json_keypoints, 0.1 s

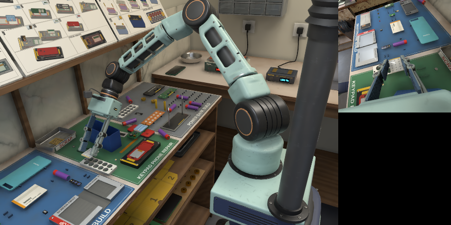R 559 119 67, 3 67 -74, 100 -3 1, 41. Base. Camera -89 671 623, 45 -76 -47, -87 -49 -4
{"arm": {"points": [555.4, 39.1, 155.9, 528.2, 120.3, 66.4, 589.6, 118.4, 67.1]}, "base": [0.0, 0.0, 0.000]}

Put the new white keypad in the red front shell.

{"arm": {"points": [511.5, 19.6, 156.2, 483.4, 100.0, 66.7, 542.6, 99.1, 66.9]}, "base": [0.0, 0.1, 0.000]}
